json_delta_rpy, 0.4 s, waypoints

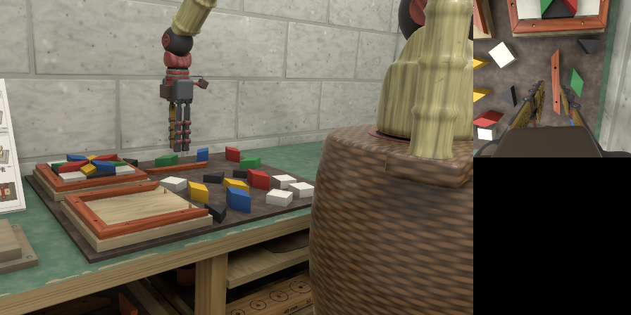R 728 -42 955, -1 0 -100, 98 -19 -1, 34. Base. Camera -138 673 1186, 65 -73 -23, -74 -67 5

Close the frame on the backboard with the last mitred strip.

{"arm": {"position": {"x": 7.4, "y": -14.4, "z": -35.3}, "rotation": {"roll": -0.4, "pitch": -0.4, "yaw": 0.0}}, "base": {"forward": 0.1, "left": 0.0, "turn_left": 0.0}}
